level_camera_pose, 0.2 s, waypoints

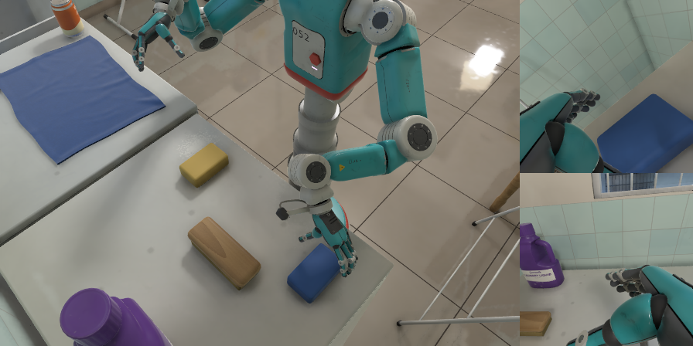R -195 466 606, 35 53 -77, -90 -4 -43, 63, tips 10 -8 81, 14 69 82, 3 70 83, -8 70 80, -19 69 68. L 99 666 295, -16 94 -29, -71 10 70, 63, tips 10 19 75, 14 -81 76, 3 -81 76, -8 -82 73, -19 -78 61. Camera 729, -2 81 59, 100 2 0
R451617402535553423410496457063t500500500i500500500m500500500r500500500l500500500 L525667324484594471429510570063t500500500i500500500m500500500r500500500l500500500

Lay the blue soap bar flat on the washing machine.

R451617402534553423410496457063 L524672322485594471430510570063t500495503i500506503m500502501r500503502l500503502
